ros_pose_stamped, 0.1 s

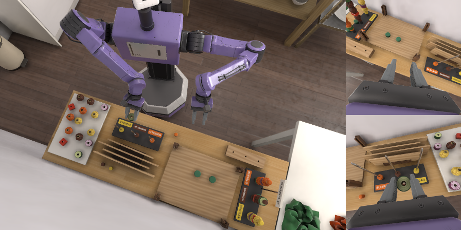R 475 -43 170, 65 -15 -74, -21 -98 0, 36. L 473 301 249, 67 0 -74, 0 -100 0, 39. Base. Camera 701 207 1303, -23 -3 -97, -12 99 0
right_pose: {position: {x: 0.4748, y: -0.0429, z: 0.1703}, orientation: {x: 0.928, y: -0.100, z: 0.357, w: 0.041}}
right_gripper: {position: 0.0361}
left_pose: {position: {x: 0.4730, y: 0.3005, z: 0.2494}, orientation: {x: -0.933, y: 0.000, z: -0.360, w: 0.000}}
left_gripper: {position: 0.0386}
base: {forward: 0.0000, left: 0.0000, turn_left: 0.000}

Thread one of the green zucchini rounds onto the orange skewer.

right_pose: {position: {x: 0.5080, y: 0.0076, z: 0.2092}, orientation: {x: 0.928, y: -0.099, z: 0.357, w: 0.039}}
right_gripper: {position: 0.0345}
left_pose: {position: {x: 0.4728, y: 0.3013, z: 0.2491}, orientation: {x: -0.933, y: 0.000, z: -0.360, w: 0.000}}
base: {forward: 0.0000, left: 0.0000, turn_left: 0.001}
